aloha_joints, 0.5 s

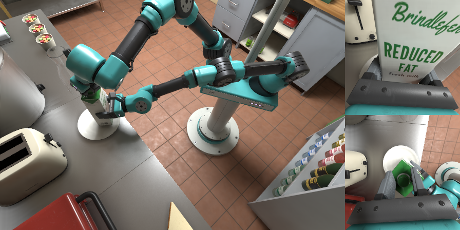R joints 17 28 72 -45 78 101, 588 -653 252, -13 -40 -91, -95 31 0, 35. L joints -56 91 36 -44 -12 31, 588 -641 112, 37 -92 -16, -93 -37 0, 68. Camera 918 -245 808, -49 -10 -86, -29 96 5
[-0.976, 1.591, 0.625, -0.770, -0.215, 0.537, 0.72, 0.303, 0.488, 1.256, -0.794, 1.367, 1.761, 0.38]

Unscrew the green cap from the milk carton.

[-0.975, 1.595, 0.624, -0.771, -0.216, 0.540, 0.65, 0.305, 0.476, 1.277, -0.797, 1.329, 1.694, 0.00]
